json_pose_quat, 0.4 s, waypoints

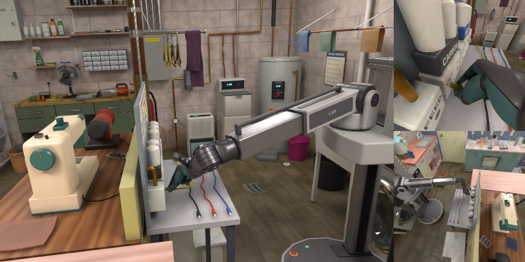R 830 260 81, 58 4 -81, 7 -100 0, 0, tips 14 41 121, 16 62 122, 7 33 70, -8 29 64, -17 31 57. Base. Camera 727 1209 591, 0 -96 -30, -100 1 -4
{"arm": {"position": [0.830, 0.260, 0.081], "rotation": [0.010, -0.952, -0.034, -0.305], "gripper": 0.000, "thumb": [0.014, 0.041, 0.121], "index": [0.016, 0.062, 0.122], "middle": [0.007, 0.033, 0.070], "ring": [-0.008, 0.029, 0.064], "little": [-0.017, 0.031, 0.057]}, "base": [0.000, 0.000, 0.000]}

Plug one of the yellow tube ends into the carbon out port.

{"arm": {"position": [0.842, 0.266, 0.079], "rotation": [0.012, -0.951, -0.036, -0.306], "thumb": [0.020, 0.068, 0.105], "index": [0.022, 0.031, 0.109], "middle": [0.007, 0.032, 0.070], "ring": [-0.008, 0.029, 0.063], "little": [-0.016, 0.031, 0.058]}}
